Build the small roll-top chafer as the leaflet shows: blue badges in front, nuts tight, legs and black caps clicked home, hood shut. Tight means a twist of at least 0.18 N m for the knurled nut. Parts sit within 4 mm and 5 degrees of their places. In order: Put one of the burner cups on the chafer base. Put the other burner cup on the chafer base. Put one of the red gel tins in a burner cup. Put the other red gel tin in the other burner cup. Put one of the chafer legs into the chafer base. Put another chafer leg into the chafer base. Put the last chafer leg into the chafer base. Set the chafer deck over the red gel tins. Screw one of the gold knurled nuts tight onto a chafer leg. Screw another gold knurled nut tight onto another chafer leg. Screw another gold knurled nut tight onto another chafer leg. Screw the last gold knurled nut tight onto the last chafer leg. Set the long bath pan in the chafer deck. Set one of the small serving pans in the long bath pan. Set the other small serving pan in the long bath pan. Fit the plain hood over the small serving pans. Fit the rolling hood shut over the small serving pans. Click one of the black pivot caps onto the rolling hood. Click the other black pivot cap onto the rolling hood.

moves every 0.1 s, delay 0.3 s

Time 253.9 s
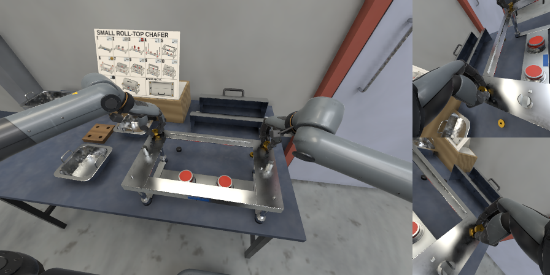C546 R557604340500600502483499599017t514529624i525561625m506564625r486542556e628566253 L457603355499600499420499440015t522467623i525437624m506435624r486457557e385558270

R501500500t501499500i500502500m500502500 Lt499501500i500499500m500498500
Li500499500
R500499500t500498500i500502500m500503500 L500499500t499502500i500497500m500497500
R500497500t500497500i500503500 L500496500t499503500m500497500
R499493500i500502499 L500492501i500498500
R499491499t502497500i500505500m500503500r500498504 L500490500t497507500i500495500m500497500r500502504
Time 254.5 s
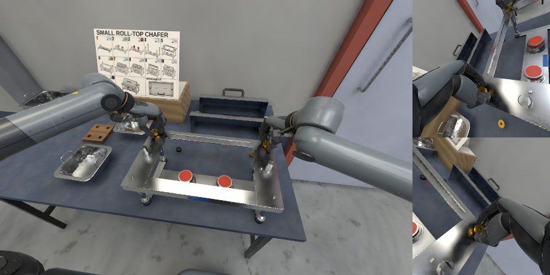C546 R557604340500600502484499599023t513526624i525565625m506567625r486542556e628565253 L457603354499600499420498441020t522470623i525435624m506432624r486457557e385558270

R500491499t503499500i500503500m500501500r500499505 L499489500t496505500m500498500r500501505
R500491500t503497500i501505500m500504499r500500507 L497488500500499500500t496507500i501494500m500496500r500501505
R500491501500499500500t502499500i500502500m500502500r500499506 L492490500500496500500t498504500r500501505
R500492503500495500500t501496500i500505500m500505500r500499505 L479498501500491500500t499504501i500496501m500497501r500501505
R500493505500491500500 L467506501501487500500r500501504
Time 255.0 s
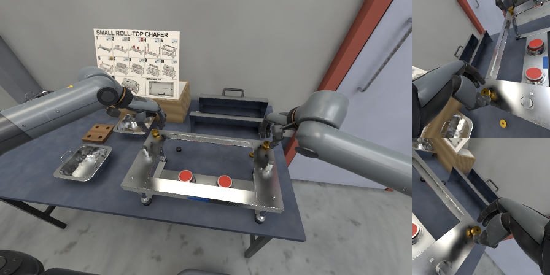C546 R557600340500600502484498599030t515523624i526569625m506570625r487541560e628564254 L457598355499600499420499441032t519477623i526429624m506428624r487458561e385557270

R500497507500487499500 L461516501501485499500m500498500
R501500509500483500500 L463526501501485499500
R501501511500482500500t500499500 L475538501501490500500
R501501512500483500500 L489548500500495500500
R500502511500483500500 L497552500
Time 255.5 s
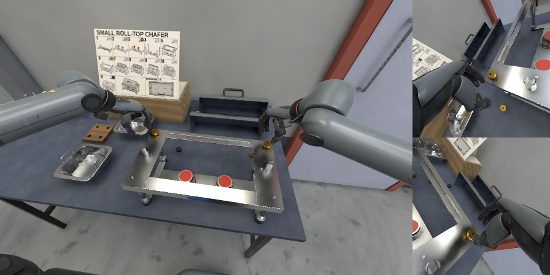C546 R557597344500600501464499593039t517519624i526575625m506575625r487540566e628562255 L440603355500600500436500423041t517482624i526424625m506424625r487460567e381548260

R500502511500482500500 L500551500
R501501510500482500500e496497510 L501544499
R501501510500482500500i500501500e495499512 L501534499e503518503
R502501510500483500500 L501520499
R501503511500483500500 L500508500
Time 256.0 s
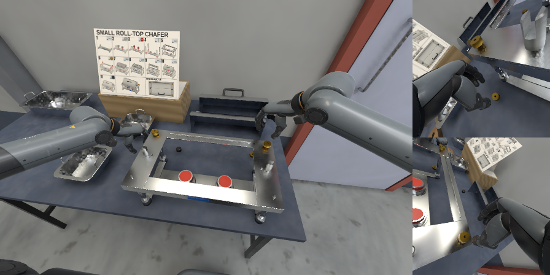C546 R557598349500600501435499576040t517519624i526575625m506575625r487540566e626562259 L437629355501600500440500420041t517482624i526424625m506424624r487460567e381561260

R501503511500482499500 L500502500
R501505510500482499500
R501507510500483500500 L500500500
R501510511500483500500t500499500m500501500
R501514511500482500500
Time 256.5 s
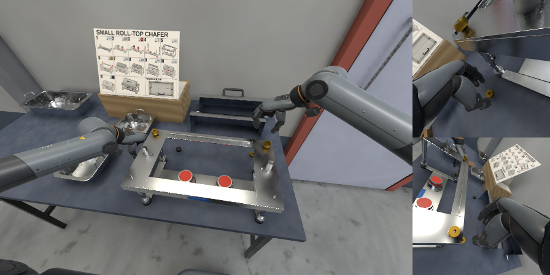C546 R558600355501600501413500549040t517519624i526576625m506575625r487540566e621564267 L437635355500600500440500420041t517482624i526424625m506424624r487460567e382563260

R500520510500483500500 L500500500500501500500
R500530509500485499500
R501540507500488499500
R501547504500493500500e489515506
R501549502e492516501
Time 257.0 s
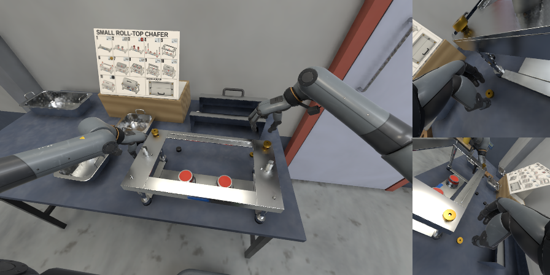C546 R558610361500600500402500519041t517518624i526576625m506576625r487540566e612569277 L437635355500600500439500420041t517482624i526424625m506424624r487460567e382564260

R500543501e493515500
R500533500
R500519499
R500508499
hold
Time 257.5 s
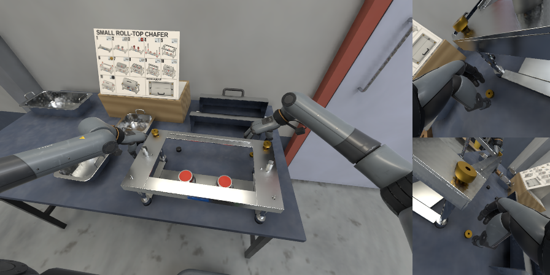C546 R558632362500600499401500512041t517518624i526576625m506576625r487540566e607576278 L437635355500600500439500420041t517482624i526424625m506424624r487460567e382564260

R500500500
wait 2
R501508499
R501516499t500501500i500499500m500499500
R501518499
R501517500
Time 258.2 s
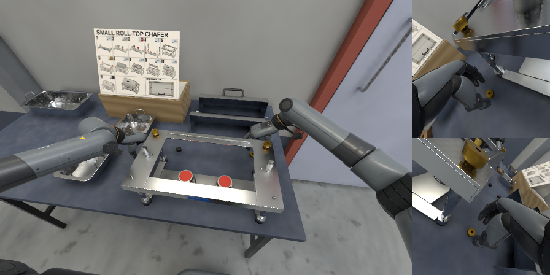C546 R558636362500600500401500512041t517518624i526576625m506576625r487540566e607579278 L437635355500600500439500420041t517482624i526424625m506424624r487460567e382564260

R500516500t500501500i500499500m500499500
R500515500
R500509500
hold
hold
